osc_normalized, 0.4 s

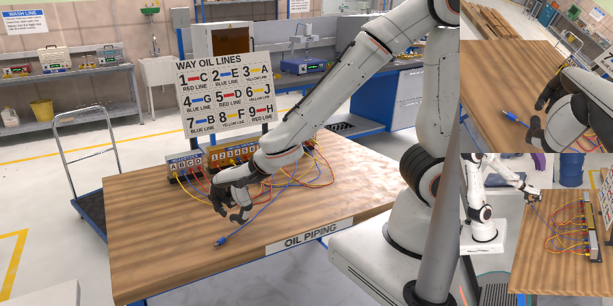R 382 355 59, 5 7 -100, 94 32 7, 3, tips 24 49 155, 25 84 157, 9 62 105, -14 57 94, -30 56 85. Base. Camera -292 672 590, 82 -41 -41, -47 -88 -6

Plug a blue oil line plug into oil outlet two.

[0.001, 0.013, -0.006, 0.000, 0.000, 0.000, 0.97, 0.000, 0.000, 0.000, 0.000, 0.000, 0.000, 0.000, 0.000, 0.000, 0.000, 0.000, 0.000, 0.000, 0.000, 0.000, -0.001, -0.036, 0.000]
